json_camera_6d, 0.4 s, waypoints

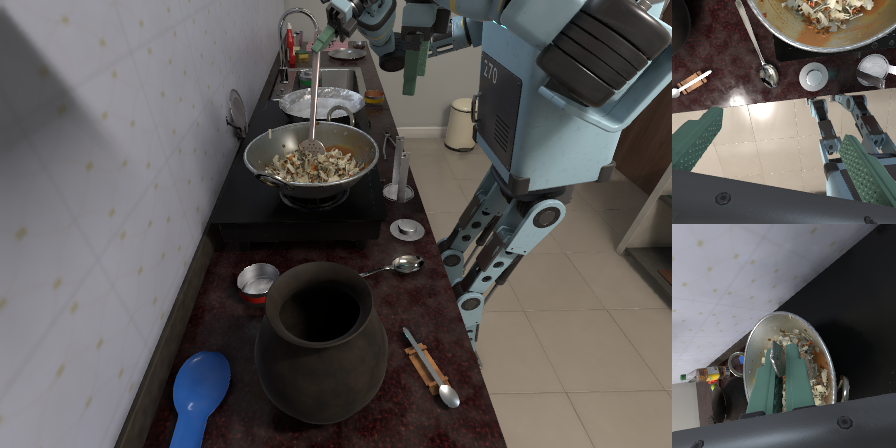R -49 -451 947, -61 79 1, 7 4 100, 5. L 145 -268 672, 1 79 62, 33 -58 74, 108. Base. Camera 1453, -1 -78 -62
{"right": {"position": [-0.049, -0.451, 0.947], "rotation": [-0.786, -0.613, 0.080, 0.067, 0.045, 0.997], "gripper": 0.005}, "left": {"position": [0.145, -0.268, 0.672], "rotation": [-0.943, -0.195, 0.269, 0.332, -0.585, 0.740], "gripper": 0.108}, "base": [0.000, 0.000, 0.000]}

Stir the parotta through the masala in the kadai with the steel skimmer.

{"right": {"position": [-0.054, -0.410, 0.893], "rotation": [-0.790, -0.607, 0.081, 0.065, 0.048, 0.997], "gripper": 0.000}, "left": {"position": [0.145, -0.268, 0.672], "rotation": [-0.943, -0.196, 0.269, 0.332, -0.585, 0.740], "gripper": 0.108}, "base": [0.000, 0.000, 0.000]}
